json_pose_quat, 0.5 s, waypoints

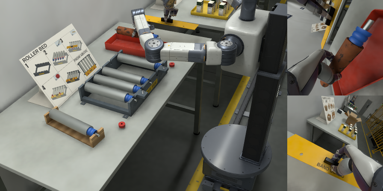R 597 -167 143, 20 1 -98, 6 -100 0, 9, tips 15 34 124, 24 58 125, 7 58 125, -10 43 56, -22 41 51. L 708 37 111, 49 5 -87, -9 100 0, 41, tips 15 -19 125, 24 -75 126, 6 -76 125, -10 -43 56, -22 -42 51. Base. Camera -339 1569 1032, 44 -66 -60, -85 -52 -5
{"right": {"position": [0.597, -0.167, 0.143], "rotation": [0.001, -0.994, -0.029, -0.103], "gripper": 0.009, "thumb": [0.015, 0.034, 0.124], "index": [0.024, 0.058, 0.125], "middle": [0.007, 0.058, 0.125], "ring": [-0.010, 0.043, 0.056], "little": [-0.022, 0.041, 0.051]}, "left": {"position": [0.708, 0.037, 0.111], "rotation": [0.257, -0.041, 0.966, 0.013], "gripper": 0.041, "thumb": [0.015, -0.019, 0.125], "index": [0.024, -0.075, 0.126], "middle": [0.006, -0.076, 0.125], "ring": [-0.010, -0.043, 0.056], "little": [-0.022, -0.042, 0.051]}, "base": [0.000, 0.000, 0.000]}

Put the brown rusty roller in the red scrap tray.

{"right": {"position": [0.595, -0.167, 0.145], "rotation": [0.001, -0.994, -0.029, -0.104], "gripper": 0.000, "thumb": [0.017, 0.049, 0.119], "index": [0.023, 0.050, 0.123], "middle": [0.006, 0.050, 0.121], "little": [-0.021, 0.041, 0.051]}, "left": {"position": [0.707, 0.039, 0.101], "rotation": [0.260, -0.042, 0.965, 0.012], "gripper": 0.026, "thumb": [0.019, -0.067, 0.103], "index": [0.021, -0.047, 0.118], "middle": [0.006, -0.050, 0.115], "ring": [-0.011, -0.042, 0.056], "little": [-0.021, -0.041, 0.051]}}
